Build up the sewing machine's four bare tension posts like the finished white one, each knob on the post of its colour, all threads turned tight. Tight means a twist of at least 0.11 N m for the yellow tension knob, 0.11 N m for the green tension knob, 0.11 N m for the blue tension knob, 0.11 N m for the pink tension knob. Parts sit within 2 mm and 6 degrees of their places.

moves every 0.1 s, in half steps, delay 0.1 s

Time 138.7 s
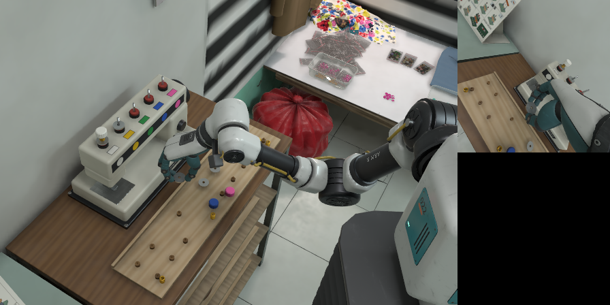C548 R491748456500600500401500513022t515529624i524566625m506566625r490541557l478541551e584741447

R461424588501528498500
R454432593502528501500
R445444597502528501500
R438456596502528501500
R431470593502528501500
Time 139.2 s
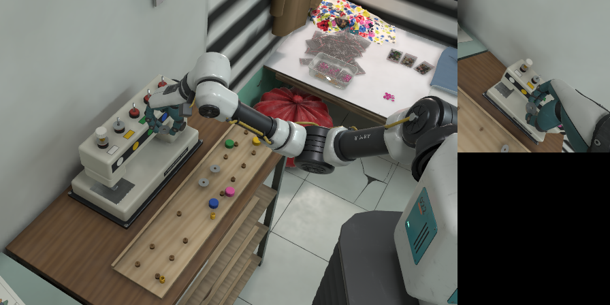C548 R479732479500600500407501536022t515529624i524566625m506566625r490542556l478542551e570729460

R429484585502526501500
R432496570502520501500
R439504552502512501500
R453506534
R469506520
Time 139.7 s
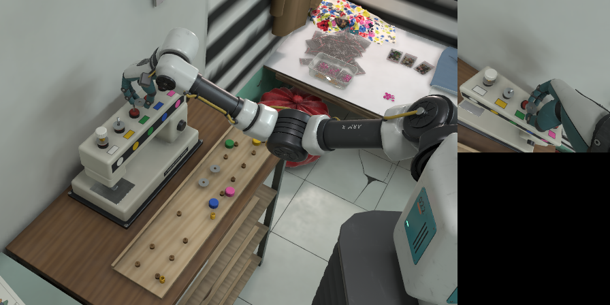C548 R462731497501600499414501551022t515529624i524566625m506566625r490542556l478542551e551714458

R485506508
R496506500502500501500
R499502497
hold
hold
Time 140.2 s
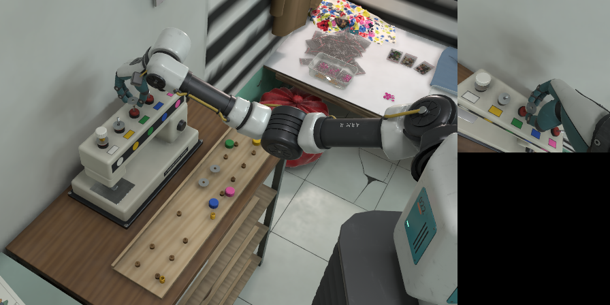C548 R460732499500600500414500551022t515529624i524566625m506566625r490542556l478542551e550712457

hold
hold
hold
R504496497
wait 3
R504496497
R505500498
R505502498
hold
R502500496
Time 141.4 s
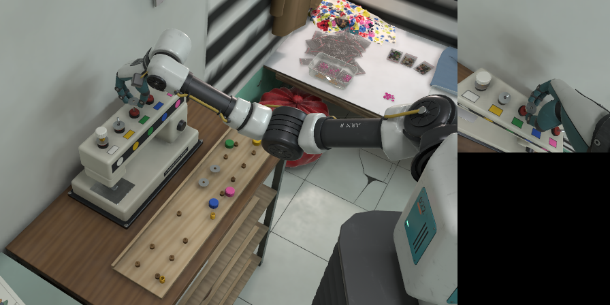C548 R460733499500600500414500551022t515529624i524566625m506566625r490542556l478542551e550713457

hold
R502500496
R503498499
R503500499
R503502499
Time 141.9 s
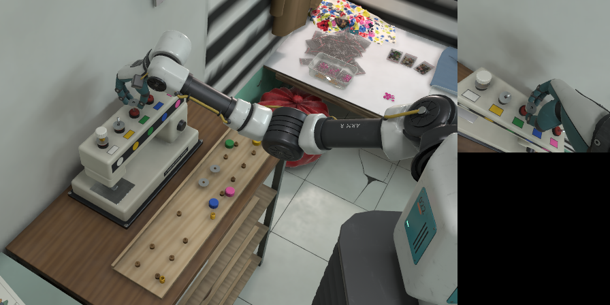C548 R460734499500600500414500551022t515529624i524566625m506566625r490542556l478542551e550713457

R504504497
R502506496
R502508496
R502510496
R504510497
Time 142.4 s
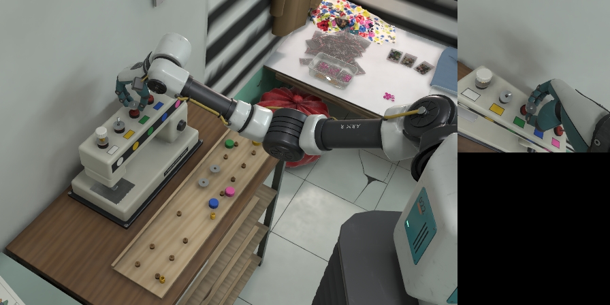C548 R460736499500600500414500551022t515529624i524566625m506566625r490542556l478542551e551714457

R503508499
R503508499
R503508499
R502508496
R502506496
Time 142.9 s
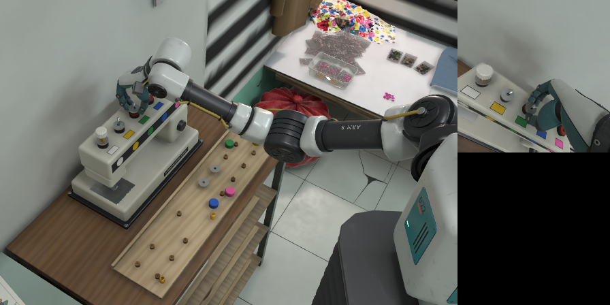C548 R460739499500600500414500551022t515529624i524566625m506566625r490542556l478542551e552715457

R502502496
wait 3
Rt500504499i499498499m500498499
Rt500499500i500499500m500499500
Rt500498500i500502500m500502500
Rt500497500i500503500m500503500
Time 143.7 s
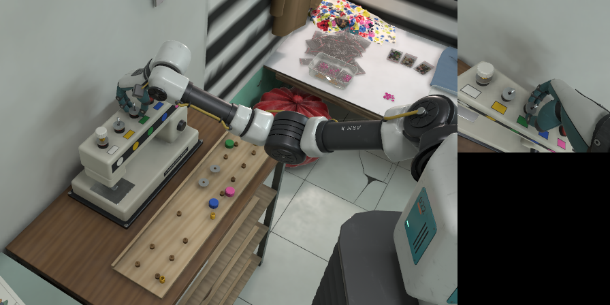C548 R460740498500600500414500551024t515528624i524567625m506566625r490542556l478542551e552715456

Ri500503500m500503500
Rt500498500r500500501
R503488499t500498500r500498503l500499501
R503474499r500498506l501498505
R509454496t500498500l500498504
R517438489m500501500l501499506
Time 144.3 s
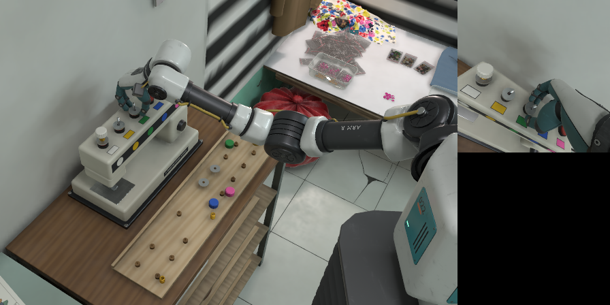C548 R460739499500600500414500551030t515525624i524570625m507569625r490540559l478541552e552715456

R542442477r500500502
R575462460r500500502l501500504
R600492451r500500502l500500502
R611518452r500500502
R608542457r500500502l500500501
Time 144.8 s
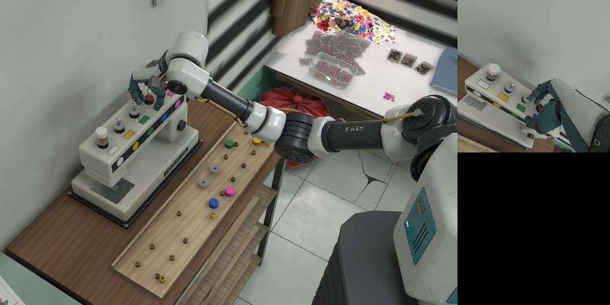C548 R475730492500600501414499551032t515523624i524570625m507570625r490540564l479539559e566723463

R602560465498500499500r500500502
R591576473
R581590479
R568602486
R555608490
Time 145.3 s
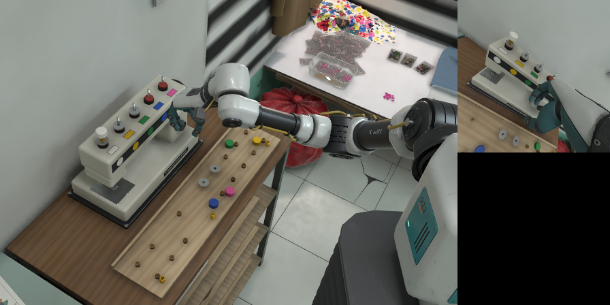C548 R495745486500600501414499551032t515523624i524570625m507570625r490540566l479539560e590729472

R542614493
R531616493
R522612496
R514600498
R508580497
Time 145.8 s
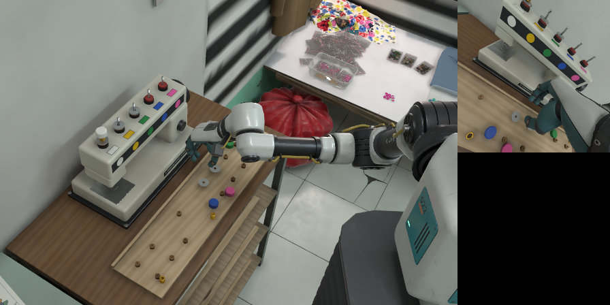C548 R505772484500600500414500551032t515523624i524570625m507570625r490540566l479539560e606735467

R504562497
R501542498
R501524498
R501512498
hold
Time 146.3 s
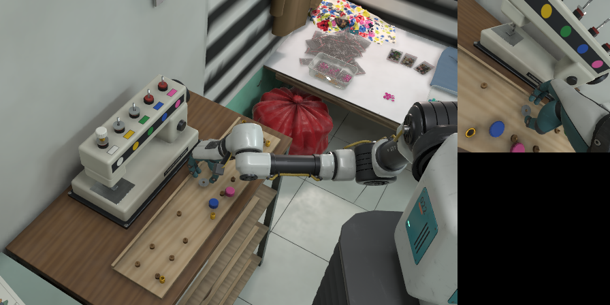C548 R506786484500600500414500551032t515523624i524570625m507570625r490540566l479539560e607739460

hold
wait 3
R498496499
R496498498
hold
R498498499
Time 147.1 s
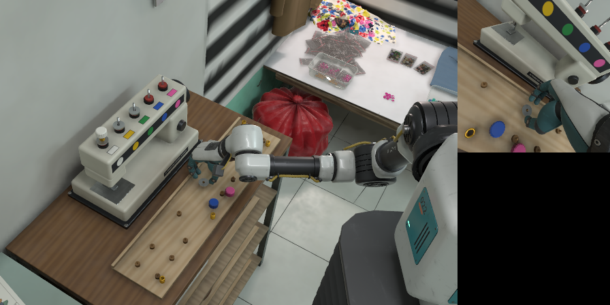C548 R506787484500600500414500551032t515523624i524570625m507570625r490540566l479539560e607740460

hold
hold
R501506498
R501514498
R501520498
R501518498
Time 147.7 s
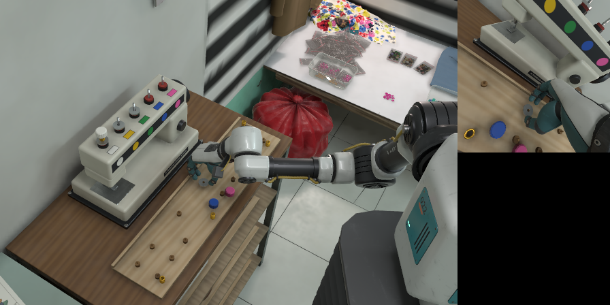C548 R506789484500600500414500551032t515523624i524570625m507570625r490540566l479539560e607740459

R501512498
R499506497t500504500i500497500m500496500
R499502497
Rt500504500i500497500
R501500498t500504500i500497500m500496500
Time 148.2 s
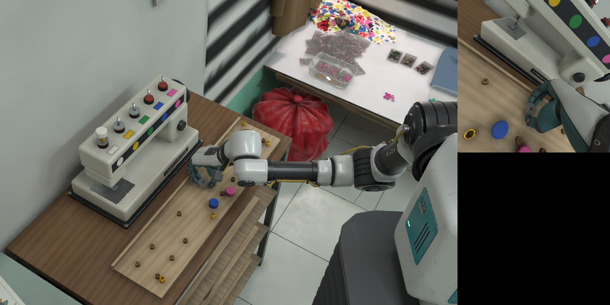C548 R506792484500600500414500551026t515526624i524567625m507567625r490540566l479539560e606741458

R501500498t500499500i500497500
Ri500497500m500501500
Rt501503500i500501500m499500500
Rt501509498i499500500m500499499r500500498l500500498
Rt501511498i499499500m500496499r500500497
Rt501506498m500497499l501500497
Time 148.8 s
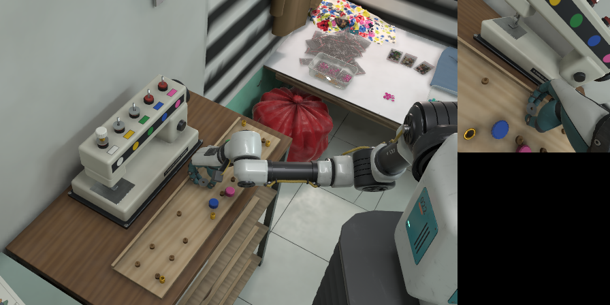C548 R506793484500600500414500551024t515528624i524566625m506566625r490540566l479539559e606741457

R498494499t500505499i500497499m500496499r500500497
R498486499r500500497l501501498
R498472499t500506499l500500498
R501456498r500500497l500500498
R500434500t500508498l500500498
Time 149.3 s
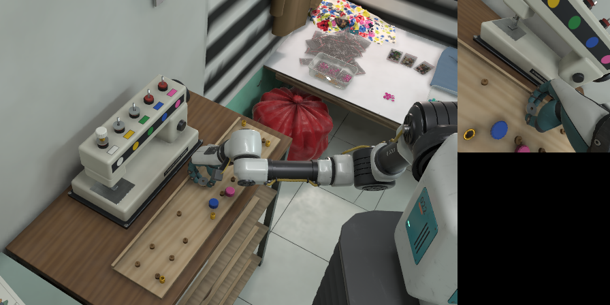C548 R506790484500600500414500551023t515528624i524565625m506565625r490540561l479540555e607740459

R499414502r500501497l500501498
R493398505i499497499l500501498
R489386508l500501498
R485380512m500496499r499501499
R481380515r499501499
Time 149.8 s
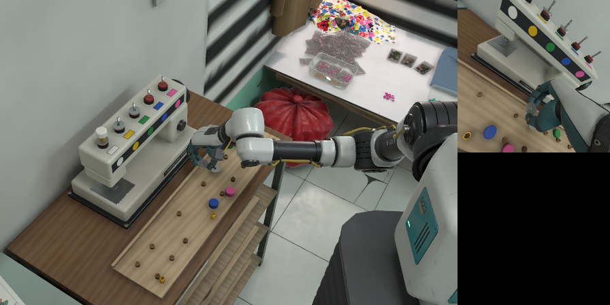C548 R505771486500600500414500551022t515529624i524566625m506566625r490541558l479541553e606734468

R474382520l500501499
R466384525t501508498i500496499r500501499
R457392534
R446400542m500495498r500501499
R433414551r500501499
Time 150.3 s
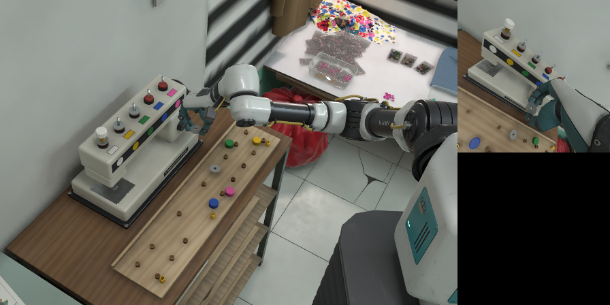C548 R498744491500600500414500551022t515529624i524566625m506566625r490542556l478542551e596722481

R420432558
R412454560
R411476557
R420492550
R434504540
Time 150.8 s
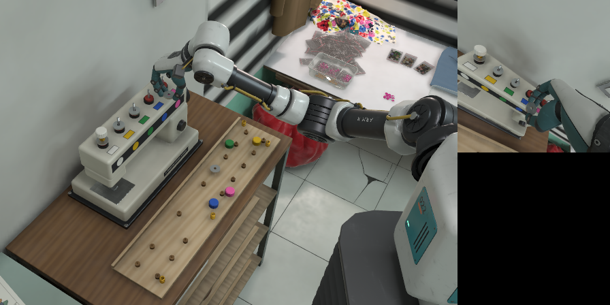C548 R479730505500600499414501551022t515529624i524566625m507565625r490543556l478542551e570717473

R451506529
R468508517
R485506508
R496506503
hold
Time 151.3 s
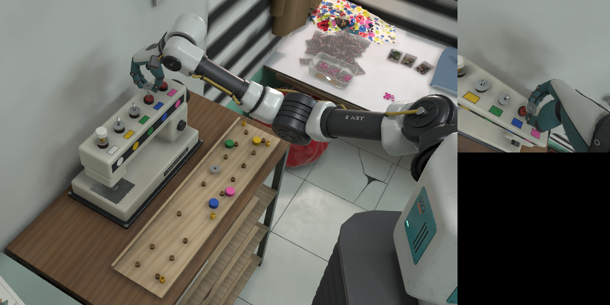C548 R468732512500600500414501551022t515529624i524566625m507565625r490543556l478542551e556711467

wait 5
R504496497
hold
hold
hold
R504498497
R504500497
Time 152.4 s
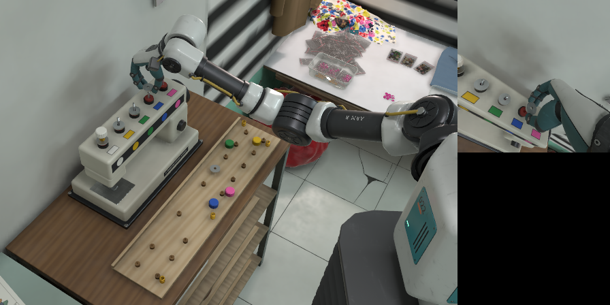C548 R468732512500600500414500551022t515529624i524566625m507565625r490543556l478542551e557711467

R504502497
R504500497
R504500497
R504500497
hold
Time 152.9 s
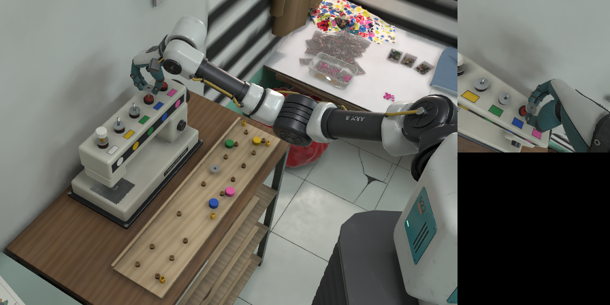C548 R468733512500600500414500551022t515529624i524566625m507565625r490543556l478542551e557712467

R504500497
hold
R502502496
R501504498
R502508496
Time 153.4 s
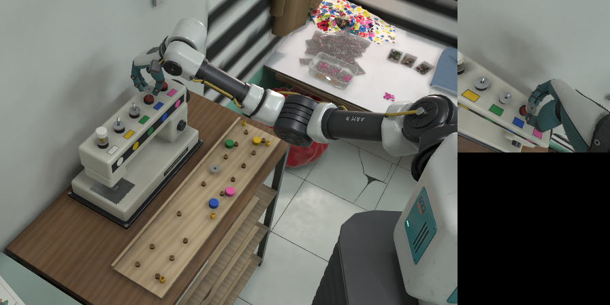C548 R468734512500600500414500551022t515529624i524566625m507565625r490543556l478542551e557712467

R504508497
R502508496
R501508498
R501510498
R504508497
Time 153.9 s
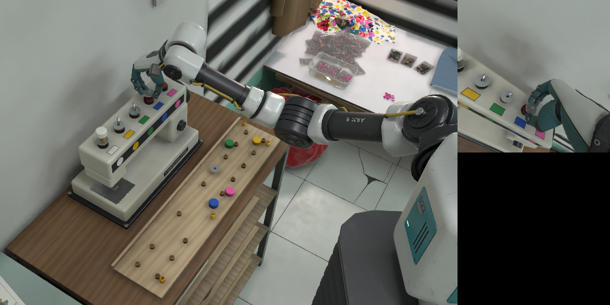C548 R468737512500600500414500551022t515529624i524566625m507565625r490543556l478542551e558713466

R504508497
R504508497
R502506496
R502504496
hold
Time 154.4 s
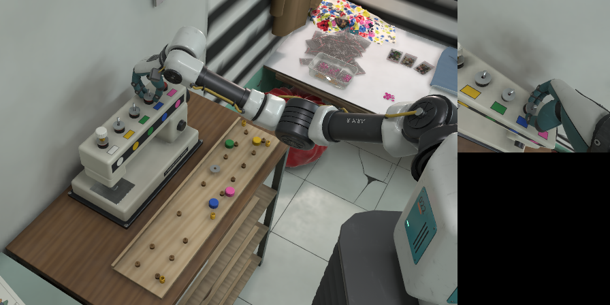C548 R468740512500600500414500551022t515529624i524566625m507565625r490543556l478542551e559714466

hold
hold
Rt500504499i500498500m500498499
Rt500499500i500499500m500499500
Rt500498500i500502500m500502500
Rt500497500i500504500m500503500
